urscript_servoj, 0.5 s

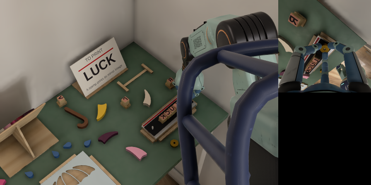R joints 24 37 102 5 34 145, 448 -208 45, 1 0 -100, -99 -12 -1, 21, tips 0 -18 146, 17 8 146, -15 10 146. Torso joints 286. Camera -45 441 1152, 45 -39 -80, -65 -76 1
servoj([0.4174, 0.6397, 1.7832, 0.0906, 0.5975, 2.5307])
rq_move(218)
set_thumb([0.000, -0.018, 0.146])
set_index([0.017, 0.008, 0.146])
set_middle([-0.015, 0.010, 0.146])
set_torso([0.286])

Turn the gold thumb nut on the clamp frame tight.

servoj([0.4197, 0.6281, 1.7817, 0.0956, 0.6131, 1.9655])
rq_move(205)
set_thumb([0.000, -0.021, 0.146])
set_index([0.020, 0.010, 0.146])
set_middle([-0.018, 0.012, 0.146])
